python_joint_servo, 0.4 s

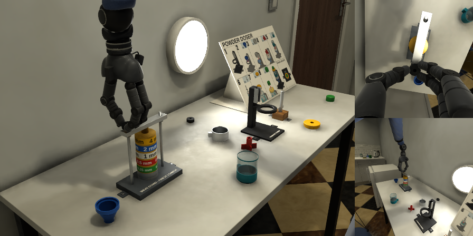R joints 121 9 -117 97 -66 28 -18, 747 87 206, 0 -1 -100, -97 -26 1, 16, tips 0 -21 176, 15 19 178, -15 18 177. Torso joints 620. Base. Camera -2 564 604, 69 -60 -41, -66 -75 -2
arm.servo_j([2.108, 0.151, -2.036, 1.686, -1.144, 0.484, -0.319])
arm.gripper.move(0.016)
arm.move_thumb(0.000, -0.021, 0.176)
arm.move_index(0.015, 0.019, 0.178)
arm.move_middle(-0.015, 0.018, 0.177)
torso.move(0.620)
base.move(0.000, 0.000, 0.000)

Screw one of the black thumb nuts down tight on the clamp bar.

arm.servo_j([2.065, 0.177, -1.970, 1.681, -1.213, 0.451, 0.393])
arm.gripper.move(0.001)
arm.move_thumb(0.000, -0.001, 0.168)
arm.move_index(0.015, 0.003, 0.171)
arm.move_middle(-0.015, 0.004, 0.172)
